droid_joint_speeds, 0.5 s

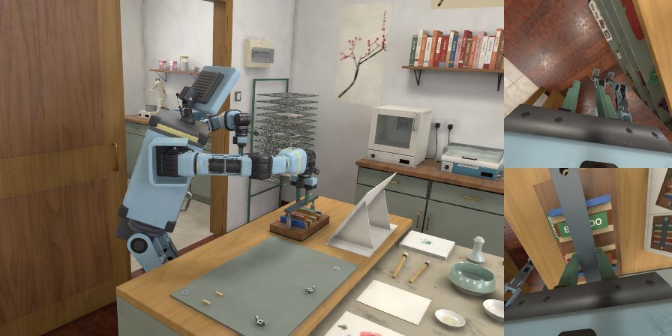R joints 110 11 -93 58 92 -87 -2, 608 -80 131, 0 0 -100, 76 -65 0, 32. L joints 122 71 -85 131 105 -101 62, 343 307 240, 0 0 -100, 1 -100 0, 30. Torso joints 463. Base. Camera 196 -1764 742, 10 96 -26, 100 -9 4

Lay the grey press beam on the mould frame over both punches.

[-0.02, -0.01, -0.01, -0.01, -0.02, 0.01, 0.00, 0.80, 0.00, 0.00, 0.00, 0.00, 0.00, 0.00, 0.00, 0.73, 0.000, 0.000, 0.000, 0.000]
